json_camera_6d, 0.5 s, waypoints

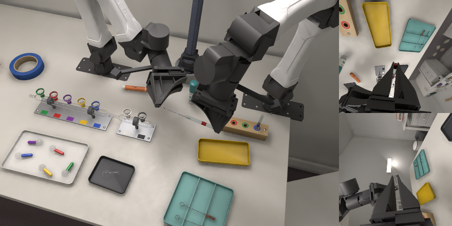R -31 -28 752, 25 81 -52, -28 58 77, 10. L 122 37 726, -31 70 64, -31 56 -77, 9. Camera 776, 0 -58 -81
{"right": {"position": [-0.031, -0.028, 0.752], "rotation": [-0.927, 0.050, -0.371, -0.276, 0.577, 0.768], "gripper": 0.010}, "left": {"position": [0.122, 0.037, 0.726], "rotation": [0.898, 0.437, -0.039, -0.306, 0.562, -0.769], "gripper": 0.009}}

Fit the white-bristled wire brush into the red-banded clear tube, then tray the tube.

{"right": {"position": [0.009, -0.010, 0.749], "rotation": [-0.927, 0.070, -0.368, -0.260, 0.586, 0.767], "gripper": 0.000}, "left": {"position": [0.122, 0.038, 0.726], "rotation": [0.899, 0.437, -0.039, -0.306, 0.562, -0.769], "gripper": 0.007}}
